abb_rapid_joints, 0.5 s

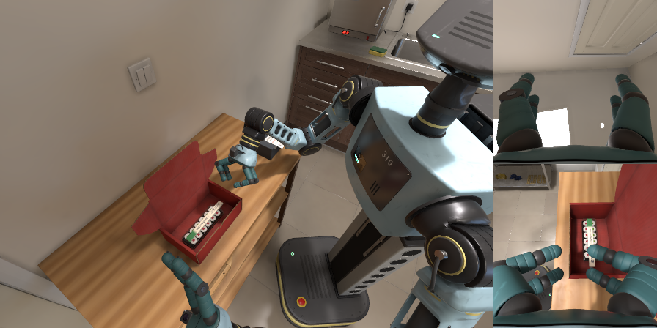R joints 14 15 -14 127 42 -93 73, 467 -75 192, 42 55 -72, 80 -60 0, 30, tips 19 -23 109, 19 23 109, -19 23 109, -19 -23 109. L joints 9 30 1 108 17 22 -54, 569 297 442, 66 -21 72, 47 86 -19, 112, tips 19 66 131, 19 -66 131, -19 -66 131, -19 66 131. Torso joints 720. Base. Camera 453 355 789, -5 -66 -75, -100 6 2
T_ROB_R: MoveAbsJ [14.0,15.5,-14.4,127.0,41.7,-92.7,73.3], vmax, fine, tool0;
T_ROB_R: g_MoveTo 29.7;
T_ROB_R: Set_thumb [18.5,-23.1,108.9];
T_ROB_R: Set_index [18.6,22.8,109.4];
T_ROB_R: Set_middle [-18.6,23.2,109.0];
T_ROB_R: Set_ring [-18.6,-23.3,109.1];
T_ROB_L: MoveAbsJ [9.3,29.8,0.5,107.9,17.4,22.2,-54.4], vmax, fine, tool0;
T_ROB_L: g_MoveTo 111.7;
T_ROB_L: Set_thumb [18.6,66.0,131.1];
T_ROB_L: Set_index [18.6,-66.1,131.1];
T_ROB_L: Set_middle [-18.6,-66.1,131.1];
T_ROB_L: Set_ring [-18.6,66.0,131.1];
Set_torso [720.2];
Set_base [0.0,0.0,0.0];

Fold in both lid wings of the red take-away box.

T_ROB_R: MoveAbsJ [13.9,15.5,-14.3,127.1,41.7,-92.6,73.2], vmax, fine, tool0;
T_ROB_R: g_MoveTo 29.9;
T_ROB_R: Set_thumb [18.5,-22.9,108.7];
T_ROB_R: Set_index [18.6,22.9,109.3];
T_ROB_R: Set_middle [-18.6,23.3,109.0];
T_ROB_R: Set_ring [-18.6,-23.4,109.0];
T_ROB_L: MoveAbsJ [25.9,30.4,-1.7,101.8,58.4,-38.0,-46.5], vmax, fine, tool0;
T_ROB_L: Set_thumb [18.6,66.1,131.0];
T_ROB_L: Set_index [18.6,-66.2,131.0];
T_ROB_L: Set_middle [-18.6,-66.2,131.0];
T_ROB_L: Set_ring [-18.6,66.2,131.0];
